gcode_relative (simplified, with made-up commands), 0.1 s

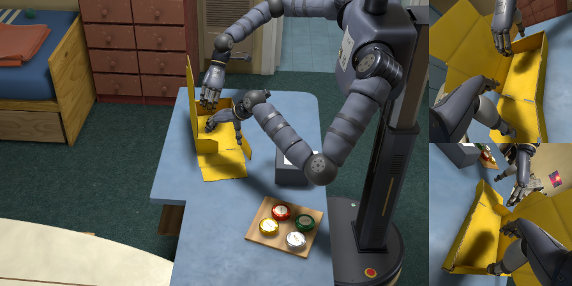R 567 -86 100, 22 -2 -97, 11 99 0, 80, tips 15 -1 124, 21 94 126, 4 94 125, -12 94 122, -28 97 106. L 519 114 100, 9 2 -100, -80 59 -6, 96, tips 15 12 123, 21 -106 124, 4 -107 125, -12 -107 122, -27 -101 104. Base. Camera 505 1546 1236, 3 -77 -63, -100 -2 -2

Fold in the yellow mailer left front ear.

T1 G91 G1 X-2.4 Y5.7 Z-7.4 A-0.2 B-0.2 C-1.7 S79.6
T2 G91 G1 X-3.9 Y2.0 Z0.5 A-1.1 B-0.8 C4.0 S96.0
